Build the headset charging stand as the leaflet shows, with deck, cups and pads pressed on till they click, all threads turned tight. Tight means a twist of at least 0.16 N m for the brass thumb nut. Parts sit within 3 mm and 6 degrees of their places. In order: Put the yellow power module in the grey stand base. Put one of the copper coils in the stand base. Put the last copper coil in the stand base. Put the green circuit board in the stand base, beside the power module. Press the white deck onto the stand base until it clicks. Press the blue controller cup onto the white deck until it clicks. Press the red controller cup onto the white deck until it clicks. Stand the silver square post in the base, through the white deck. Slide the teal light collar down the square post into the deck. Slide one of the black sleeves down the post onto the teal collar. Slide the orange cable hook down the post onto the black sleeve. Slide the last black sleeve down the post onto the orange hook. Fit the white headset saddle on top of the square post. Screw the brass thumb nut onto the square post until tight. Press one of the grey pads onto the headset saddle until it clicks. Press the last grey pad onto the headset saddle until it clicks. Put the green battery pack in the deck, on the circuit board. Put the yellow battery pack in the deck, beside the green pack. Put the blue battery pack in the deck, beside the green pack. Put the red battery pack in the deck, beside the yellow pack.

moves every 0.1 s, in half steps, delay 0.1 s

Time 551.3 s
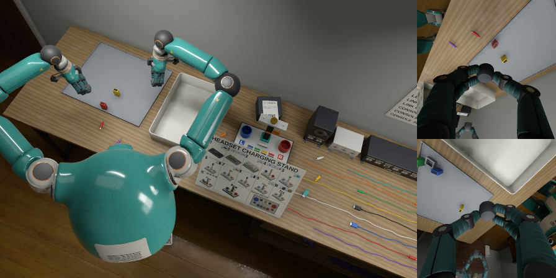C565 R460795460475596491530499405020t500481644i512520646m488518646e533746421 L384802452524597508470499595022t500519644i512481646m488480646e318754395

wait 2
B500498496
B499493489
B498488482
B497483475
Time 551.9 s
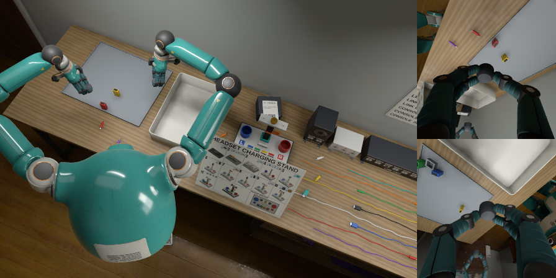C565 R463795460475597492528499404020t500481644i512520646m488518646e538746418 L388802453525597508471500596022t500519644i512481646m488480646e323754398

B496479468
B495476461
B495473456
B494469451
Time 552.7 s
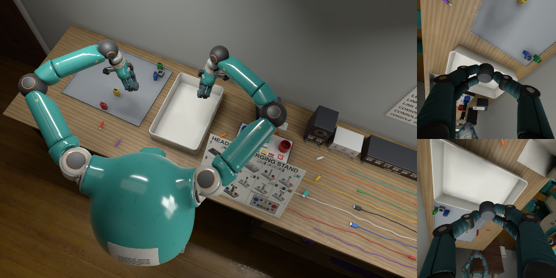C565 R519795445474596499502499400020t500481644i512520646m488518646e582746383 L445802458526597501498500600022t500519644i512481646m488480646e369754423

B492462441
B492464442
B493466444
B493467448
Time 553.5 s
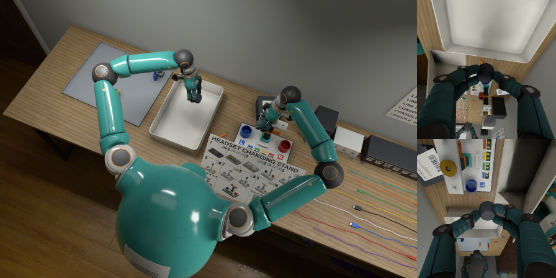C565 R579796407474596507470499404020t500481644i512520646m488518646e617746331 L512802443524597493529500596022t500519644i512481646m488480646e427754434

B497484474
B498489482
B499493490
hold
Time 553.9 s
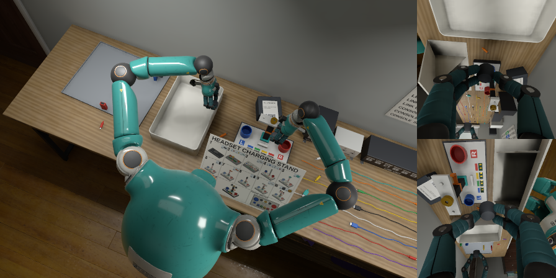C565 R590796397475596509464499407020t500481644i512520646m488518646e622746320 L525802437524597491536500593022t500519644i512481646m488480646e439754434

hold
hold
hold
hold
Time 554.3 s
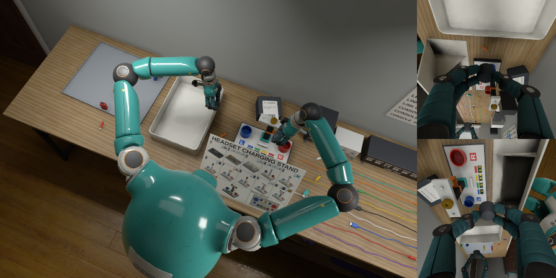C565 R590795397475596509464499407020t500481644i512520646m488518646e622746320 L525802437524597491536500593022t500519644i512481646m488480646e438754434

R511504519 L524500497
R522508540 L548500494497500499500
R539516563499500503500 L576500491
R548518579 L596498488497500499500
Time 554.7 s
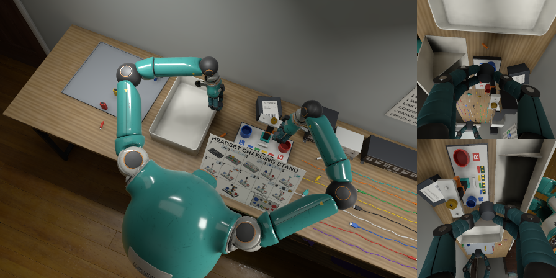C565 R593797402475596509464499407020t500481644i512520646m488518646e620748326 L532802436524597490536501593022t500519644i512481646m488480646e448754434

R549522585499500503500 L611498486496500500500
R546528580 L615500486496500500500
R531538554 L619500484497500499500
R516542526 L617500485496500498500
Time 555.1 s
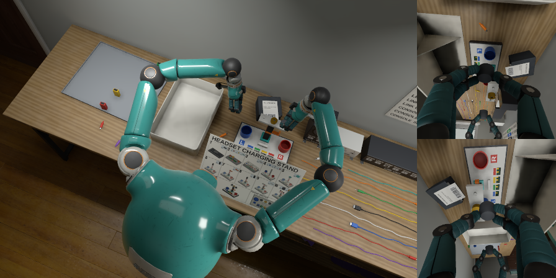C565 R603802419473596508464497407020t500481644i512520646m488518646e613754342 L556802433524596487536504593022t500519644i512481646m488480646e473756431

R507528507 L612500483496500498500
R501510502 L599508486
L568524492499500498500
L533538496
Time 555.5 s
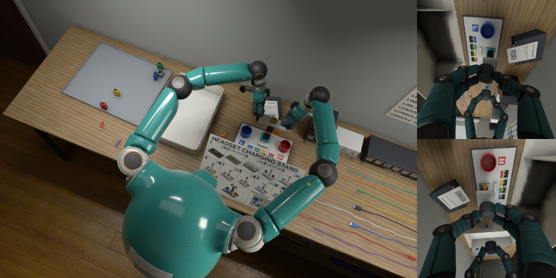C565 R605807421473596508464498407020t500481644i512520646m488518646e613756342 L579803430524596484537506593022t500519644i512481646m488480646e495758422

L510530501
hold
R500498500501500502500
hold
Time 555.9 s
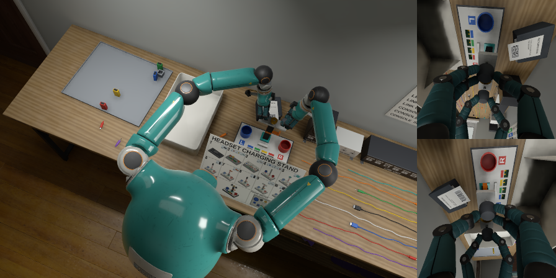C565 R604807421473596508464498407020t500481644i512520646m488518646e613756342 L582807430525596484537506593022t500519644i512481646m488480646e496761421

hold
R504506500503500501500 L497506502t500476490m500523490
R508512498504500502500 L493510504
R506514499 L495512503
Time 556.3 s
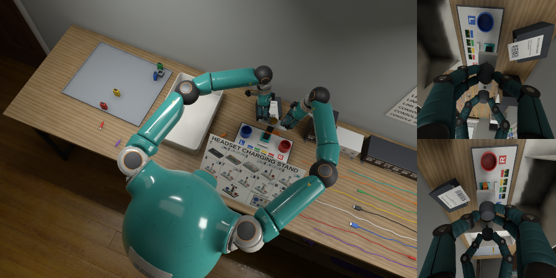C565 R605808421472596510464499407020t500481644i512520646m488518646e614757341 L581808430525596484537506593022t500519644i512481646m488480646e495761422

R503512501501500502500 L498510501
L500506500
hold
hold
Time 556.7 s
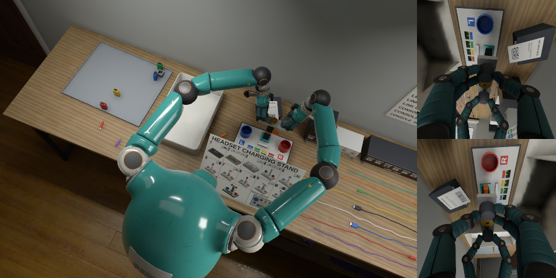C565 R606810421471595511464499407020t500481644i512520646m488518646e615758341 L581810431525596484537506593022t500520645i512481646m488480646e495762422

L500500500
hold
R500502500 L500502500
R500506500 L500504500
R500510500 L500508500
R500510500 L502512499
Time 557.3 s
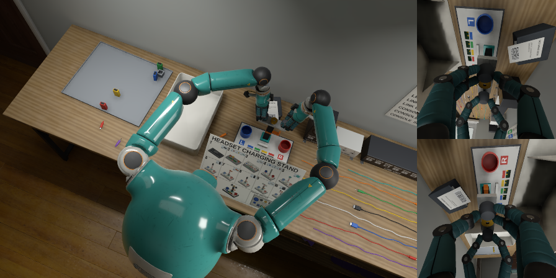C565 R606811421471595511463499407020t500481644i512520646m488518646e615759341 L581810431525596484537506593022t500520645i512481646m488480646e495762423

R500510500 L500512500
R500510500 L500510500
R500508500 L500506500
hold
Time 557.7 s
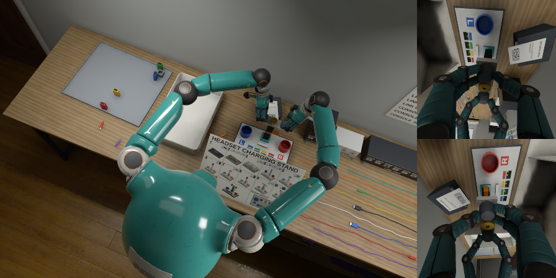C565 R606813421471595511463499407020t500481644i512520646m488518646e615759341 L581813431525596484537506593022t500519645i512481646m488480646e494763423

hold
R500510500 L500510500
R500516500 L500518500
R500524500500500500500 L500524500
R500528500 L501528502
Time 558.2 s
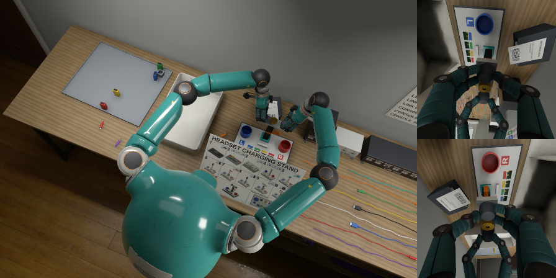C565 R606813421471595511463500407020t500481644i512519645m488518646e615760341 L581813430525595484536506593022t500520644i512481646m488480646e494764423

R501528502i500479492 L501528502
Lt500474487i500520492m500521492
hold
hold
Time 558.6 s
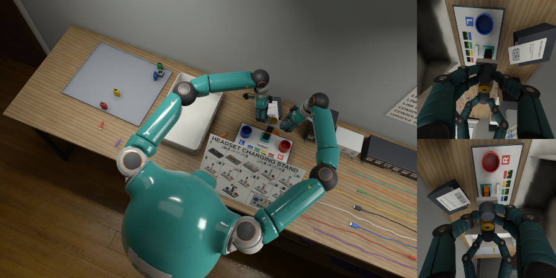C565 R605813421471595512463501407021t500481644i512519645m488518645e615760341 L581814430526595484536506593021t500519644i512481645m488480646e494764423

R503506501 L503506501
R503490501 L501490502
R501488502 L501488502
L500490500
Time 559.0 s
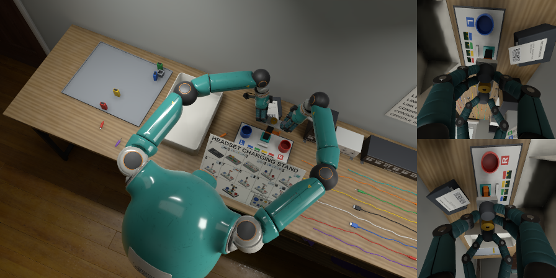C565 R606813421471595510464499407020t500481644i512520646m488518645e615760341 L581813431524596483537507593021t500519644i512481646m488480646e495764423

hold
R499496498
hold
hold
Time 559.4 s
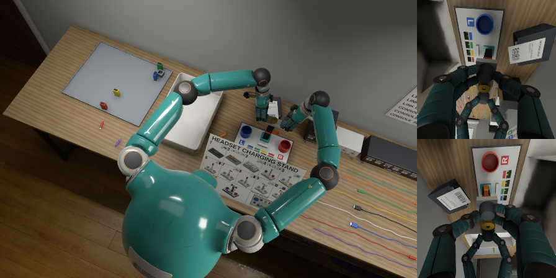C565 R605811421472595511464500407020t500481644i512520646m488518645e615759341 L581812430525596484537506593022t500519644i512481646m488480646e494763423

R500504500
R498504501 L500504500
hold
hold
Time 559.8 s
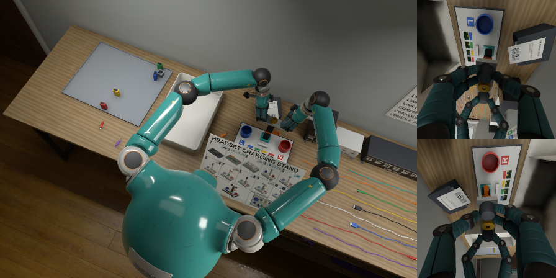C565 R606812421472595511464500407020t500481644i512520646m488518645e615759341 L581812431525596484537506593022t500519644i512481646m488480646e495763423

hold
R498506501 L499506498
R498510501 L499510498
R499510503 L499510498
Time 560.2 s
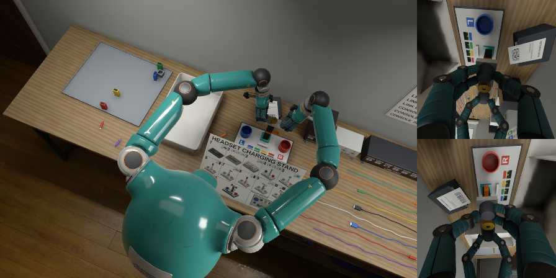C565 R605813421472595511464500407020t500481644i512520646m488518645e615760341 L581813431525596484536506593022t500519644i512481646m488480646e494763423

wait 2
Rt500519492i500483494m500485495 Lt500480491i500517494m500516494
Rt500507498i500494499m500495499 Lt500493498i500506499m500506499
Rt500499500i500501500m500501500 Lt500501500i500499500m500499500
Rt500498500i500502500m500502500 Lt500502500i500498500m500498500
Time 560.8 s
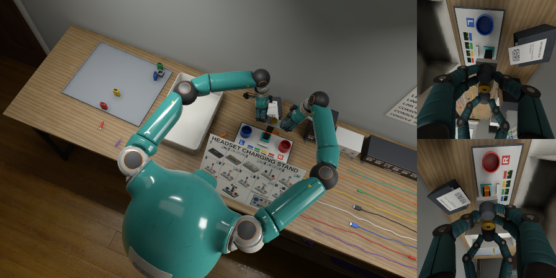C565 R605813421471595511464500407023t500480644i512521646m488519646e615760341 L581813430525596484536506593024t500520644i512480646m488479646e494764423

R500504500t500497500i500503500m500503500 Lt500503500i500497500m500497500
Rt500497500i500504500m500504500 Lt500503500i500496500m500496500
Rt500494500i500505500m500507500
Rt500495500m500506500 Lt500502500i500497500
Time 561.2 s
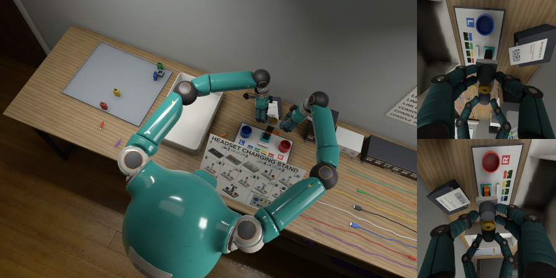C565 R605813421471595511464500407032t500476644i512525646m488523646e615760341 L581814430525596484537506593031t500524644i512476646m488475646e494764423

Rt500496501 Lt500503501i500498500m500498500
Lt500503501i500498500
R502498499m500501501 L498498501t500503501
R505486497 L497486502
R510470497 L491468505i500499500
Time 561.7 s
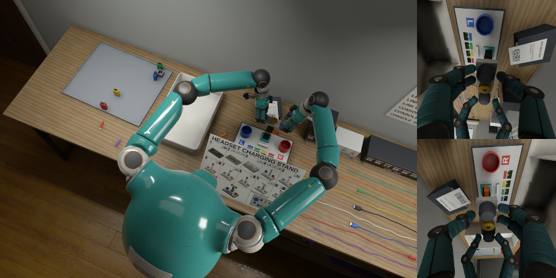C565 R606813421471595511463500407039t500472645i512527646m488528646e615759341 L580813430525596484537506593037t500527645i512473646m488473646e494763423

R514452492500502500500 L478452511t500501500
R519442481496510498500 L461450517501502502500
R526440451489530493500e513452459 L430476527505506504500
R532448422482550490500 L400510533507510507500
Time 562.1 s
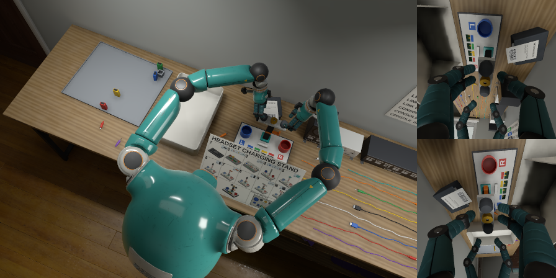C565 R609802418473596511458498409039t500471645i512527646m488528647e616752336 L574804433524596485538506592038t500528645i512473646m488473646e486758427

R534454406480562486500 L385528535507512507500
R532460403480564486500 L385532535507512507500
R531460401482566485500 L385534535508512509500e402500524
R532460403483568484500 L385534535508512509500
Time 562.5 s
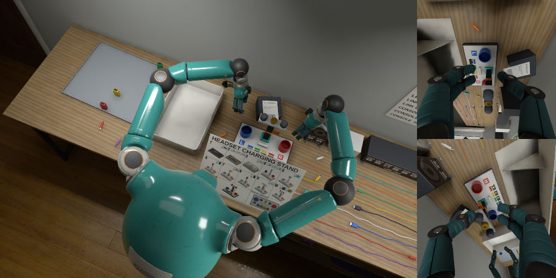C565 R616792397486599506422493438039t500472645i512527646m488528647e621743318 L549810441518598489545502589038t500528645i512473646m488473646e464759434

R532464406488566484500 L387532534508512509500
R529472412489560486500 L385532535506512510500
R520500441491542489500 L384532533506512510500
R510526470496522493500 L385534535506512510500
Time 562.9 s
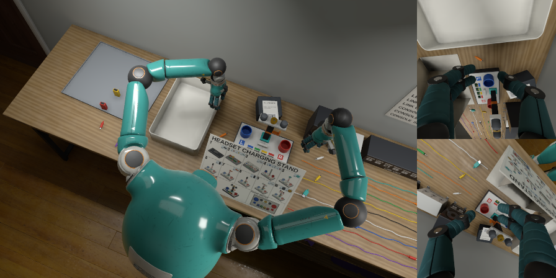C565 R623786378498600502402498480039t500472645i512527646m488528647e623739303 L524817448510599493553500585038t500528645i512473646m488473646e444760435

R504526488498508497500 L386534536506512510500
L388532535506512510500
L392534531505512509500e425500480
L402538527505512509500e436500480
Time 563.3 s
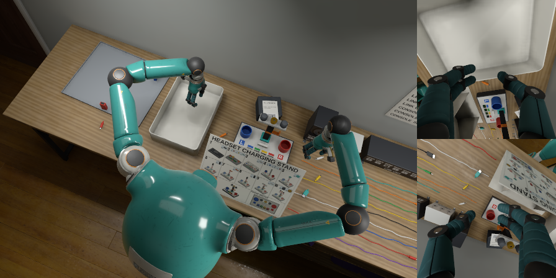C565 R624790375500600500401500486039t500472645i512527646m488528647e624740302 L500824455503600498560500580038t500528645i512473646m488473646e426761432

L433544520e459508487
L470546509502502503500e484512496
R501502502 L490534503501502502500
hold
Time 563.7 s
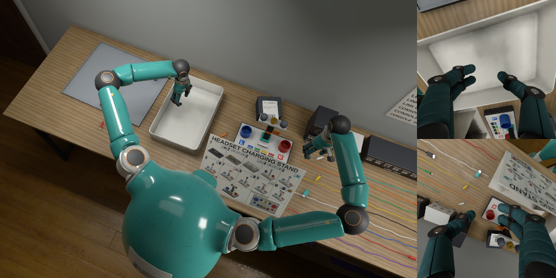C565 R624790375500600500401500486039t500472645i512527646m488528647e624741302 L487833459500600500564500577038t500528645i512473646m488473646e420763431

L500500500
hold
hold
hold
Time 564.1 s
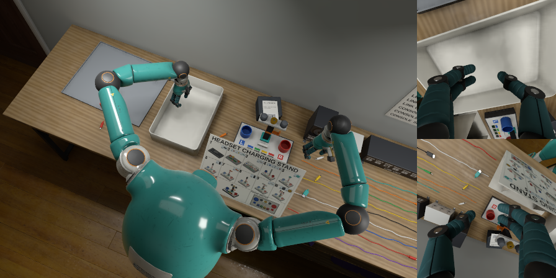C565 R624790375500600500401500486039t500472645i512527646m488528647e624740302 L487834459500600500564500577038t500528645i512473646m488473646e420763431

L500498500
hold
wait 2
B500502503
B500507511
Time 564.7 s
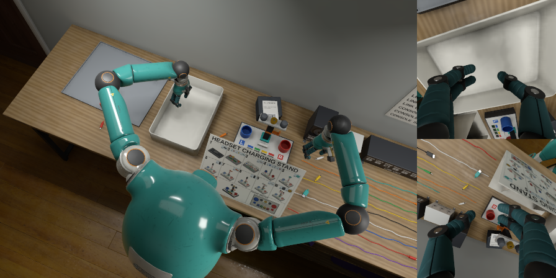C565 R623790376500600500401500485039t500472645i512527646m488528647e623740303 L487833459500600500564500577038t500528645i512473646m488473646e420763431

B499514522
B499521534
B499527543
B498531550
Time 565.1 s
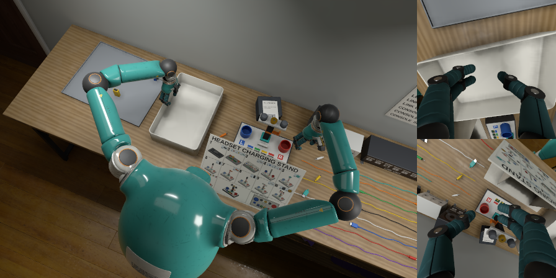C565 R610790391500600500403500476039t500472645i512527646m488528647e617740319 L466833462500600500556500583038t500528645i512473646m488473646e402763427

B498533553
B498533553
B498531551
B498528546
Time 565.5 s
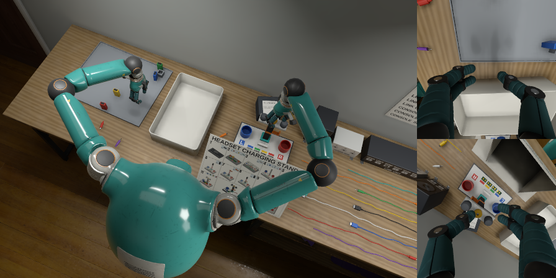C565 R583790415500600500408500461039t500472645i512527646m488528647e602740344 L430834462500600500543500590038t500528645i512473646m488473646e373763417

B498524539
B499517528
B499511517
hold
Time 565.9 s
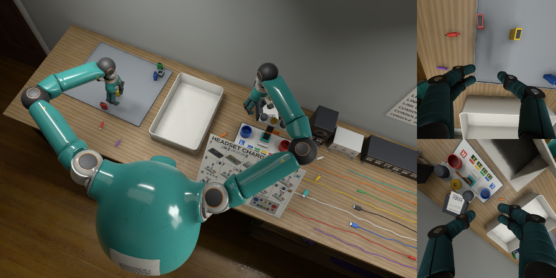C565 R566790427501600500412501453039t500472645i512527646m488528647e591740358 L410834459500600500534500594038t500528645i512473646m488473646e356763410

L504498499
hold
hold
hold
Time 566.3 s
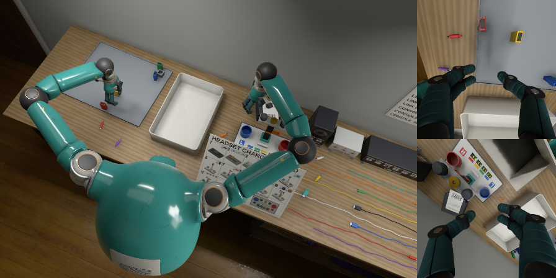C565 R567790426500600500412500453039t500472645i512527646m488528647e591740357 L411833459500600500534500594038t500528645i512473646m488473646e357763410

L492510520t500499500i500501500m500501500
L484520542t500495500i500504500m500504500
L476532564
L470540582t500495500i500504500m500504500
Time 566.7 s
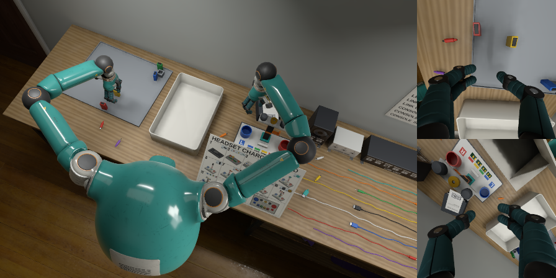C565 R567790426500600500412500453039t500472645i512527646m488528647e591740357 L407837467500600500534500594032t500525645i512475646m488476646e359766412

L467546586t500496500i500504500m500504500
L469550580t500497499i500502500m500502500
L479552555502498502500t500490497i500508498m500507498
L491548524t500498500i500501500m500501500
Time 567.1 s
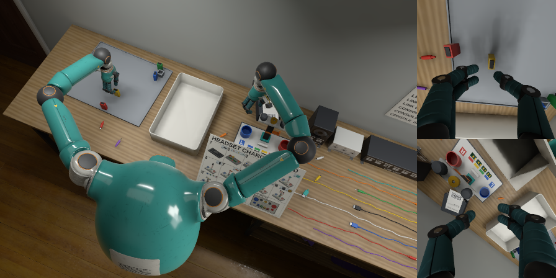C565 R567790427500600500412500453039t500472645i512527646m488528647e591740357 L401847483500600499534501594022t500519644i512480646m488480646e368774419

L495530507t500493498i500505499m500505499
Lt500505502i500498501m500498501
L500500500
hold
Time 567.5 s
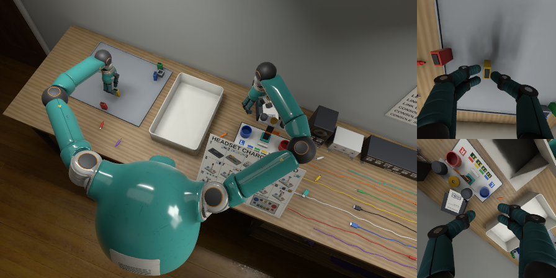C565 R567790426500600500412500453039t500472645i512527646m488528647e591740357 L401851484500600500533500594021t500519645i512481646m488481646e369776420

Lm500499501
hold
hold
L502498500
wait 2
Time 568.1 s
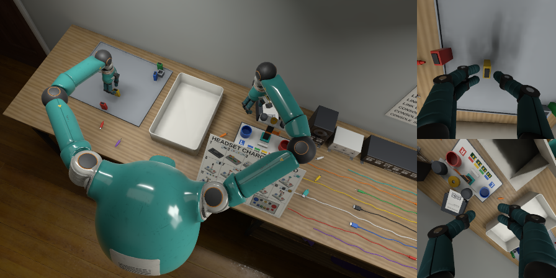C565 R567790426500600500412500453039t500472645i512527646m488528647e591740357 L401851484500600500533500594024t500521646i512480646m488480647e369776420

hold
L502514502500502500500
L504528501
L504532501
L502524502
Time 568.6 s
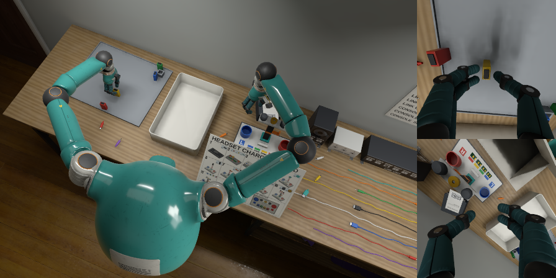C565 R567790426500600500412500453039t500472645i512527646m488528647e591741357 L402855484500600500534500594024t500521646i512480646m488480647e370778420

L500514500
hold
hold
Lt500496500i500503500m500505500
Lt500495500i500504500
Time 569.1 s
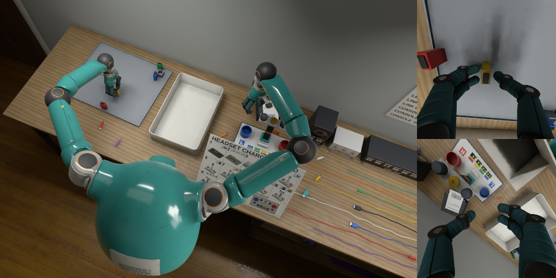C565 R567790426500600500412500453039t500472645i512527646m488528647e591740357 L402857484500600500534500594024t500521646i512480646m488480647e370779420

Lt500495500i500504500m500506500
Lt500495500i500504500m500506500
Lt500495500i500504501m500506500
Lt500500499i500504500m500501499
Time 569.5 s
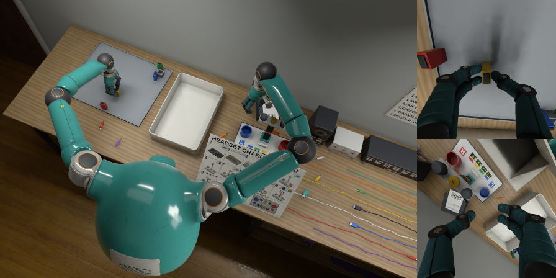C565 R567790426500600500412500453039t500472645i512527646m488528647e591740357 L402857484500600500534500594014t500516646i512484646m488486647e370779420

Lt500496498i500502499m500504498
Lt500491496i500505497m500507497
Lt500486494i500508496m500510496
Lm500511496
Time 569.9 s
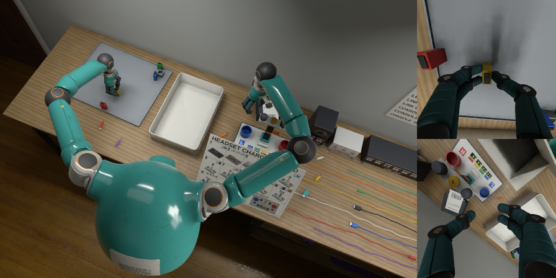C565 R567790426500600500412500453039t500472645i512527646m488528647e591741357 L402857484500600500534500594012t500515645i512485646m488487647e370779420

L500496498t500487495
L502482498
L506464499500498500500i500509497
L523446491500490500500t500488495
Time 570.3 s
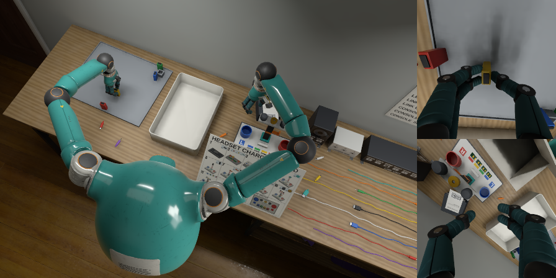C565 R567790426500600500412500453039t500472645i512527646m488528647e591740357 L402855484500600500534500594011t500514645i512485646m488487647e369777420

L543432481498480500500
L566418472500470500500
L581412465500464500500e513448503
L588410460500462500500
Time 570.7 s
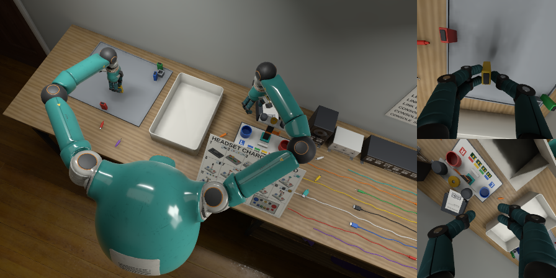C565 R567790426500600500412500453039t500472645i512527646m488528647e591741357 L413839480500600501518499598011t500514645i512486646m488487647e370768420

L590408459500460498500
L588408460500460498500
L586410460498460498500
L588410462498460498500
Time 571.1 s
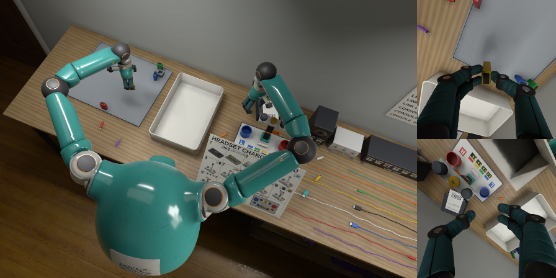C565 R567790426500600500412500453039t500472645i512527646m488528647e591741357 L431820471500600501488499599011t500514645i512486646m488487647e377758422

L588410462498460500500
L584412462500462500500
L578422464500464500500
L558464474500474498500
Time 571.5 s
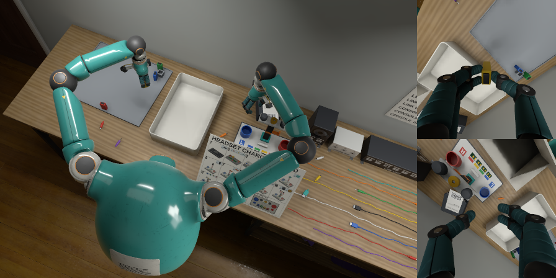C565 R567790426500600500412500453039t500472645i512527646m488528647e591741357 L450801462500600501461499592011t500514645i512486646m488487647e388749424

L536506485500484498500
L515518493
L505506497500498500500
L500500500e502492498
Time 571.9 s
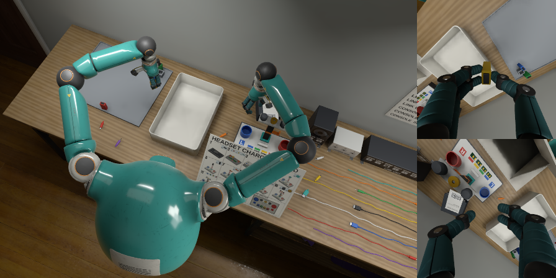C565 R567790427500600500412500453039t500472645i512527646m488528647e591741358 L456800459501600501451500587011t500514645i512486646m488487647e391749424

hold
hold
hold
hold
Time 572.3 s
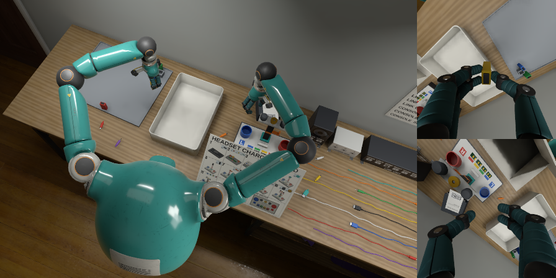C565 R567790426500600500412500453039t500472645i512527646m488528647e591741357 L457800459500600501451500587011t500514645i512486646m488487647e391748424

hold
L498500500
hold
hold
hold
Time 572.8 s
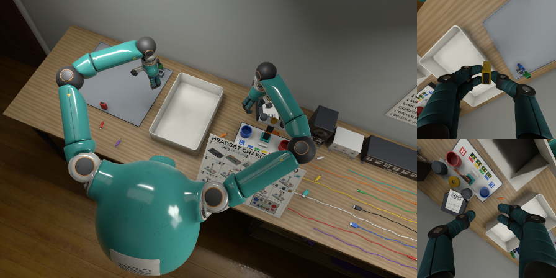C565 R567790426500600500412500453039t500472645i512527646m488528647e591741357 L456800459501600501451500587011t500514645i512486646m488487647e391749424

B501501503
B503503511
B507508523
L498502502 B511513536
B514518547
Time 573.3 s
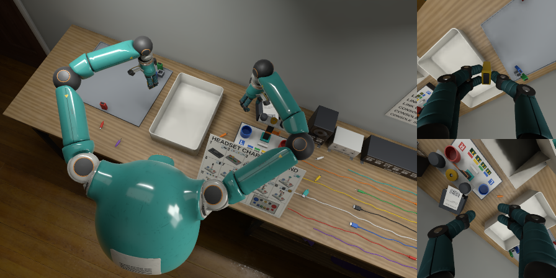C565 R560790433500600500414500449039t500472645i512527646m488528647e587741369 L449800461500600501447499585011t500514645i512486646m488487647e382749422

B517521556
B519524564
B521527571
B522528575
